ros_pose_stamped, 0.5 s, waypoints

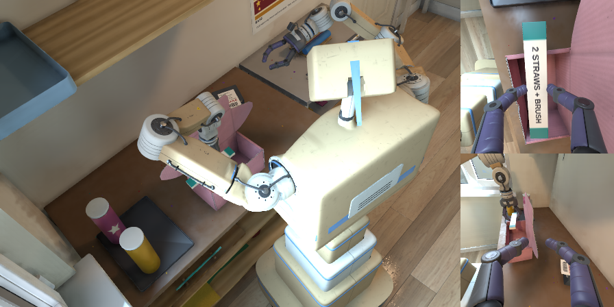R 470 -89 369, 9 93 -36, 100 -8 4, 28, tips 0 -23 146, 0 22 146. L 352 269 180, 7 8 -99, 99 10 8, 29, tips 0 23 146, 0 -23 146. Base. Camera -414 550 1259, 56 -27 -79, -56 -82 -12
right_pose: {position: {x: 0.4698, y: -0.0889, z: 0.3694}, orientation: {x: -0.600, y: -0.566, z: -0.426, w: 0.371}}
right_gripper: {position: 0.0278}
right_thumb: {thumb_x: 0.0000, thumb_y: -0.0226, thumb_z: 0.1461}
right_index: {index_x: 0.0000, index_y: 0.0219, index_z: 0.1465}
left_pose: {position: {x: 0.3517, y: 0.2695, z: 0.1803}, orientation: {x: 0.669, y: 0.741, z: 0.053, w: 0.002}}
left_gripper: {position: 0.0289}
left_thumb: {thumb_x: 0.0000, thumb_y: 0.0228, thumb_z: 0.1456}
left_index: {index_x: 0.0000, index_y: -0.0227, index_z: 0.1462}
base: {forward: 0.0000, left: 0.0000, turn_left: 0.000}

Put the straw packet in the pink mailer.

right_pose: {position: {x: 0.4698, y: -0.0900, z: 0.3691}, orientation: {x: -0.600, y: -0.566, z: -0.427, w: 0.371}}
right_thumb: {thumb_x: 0.0000, thumb_y: -0.0225, thumb_z: 0.1463}
right_index: {index_x: 0.0000, index_y: 0.0225, index_z: 0.1469}
left_pose: {position: {x: 0.3759, y: 0.1972, z: 0.1673}, orientation: {x: 0.640, y: 0.765, z: 0.051, w: -0.056}}
left_gripper: {position: 0.0143}
left_thumb: {thumb_x: 0.0000, thumb_y: 0.0093, thumb_z: 0.1409}
left_index: {index_x: 0.0000, index_y: -0.0020, index_z: 0.1385}
base: {forward: 0.0002, left: -0.0002, turn_left: -0.001}
